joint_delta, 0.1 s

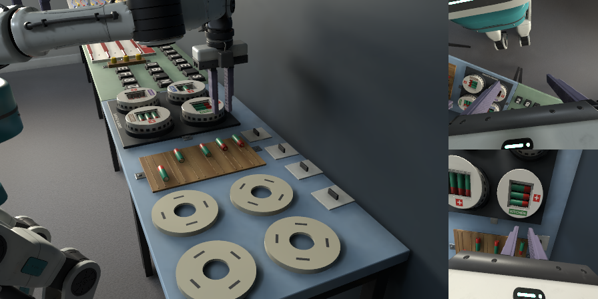R joints 104 61 -110 84 -83 83 -38, 499 -416 63, 1 0 -100, 85 -52 1, 26. L joints 125 30 -86 109 -53 100 -97, 328 89 285, 0 0 -100, 0 100 0, 128. Torso joints 303. Base. Camera -248 -979 483, 69 52 -51, 59 -81 -2

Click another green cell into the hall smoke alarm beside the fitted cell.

R506558477504490490446500 L499500499501499499501500 T501 B500500500
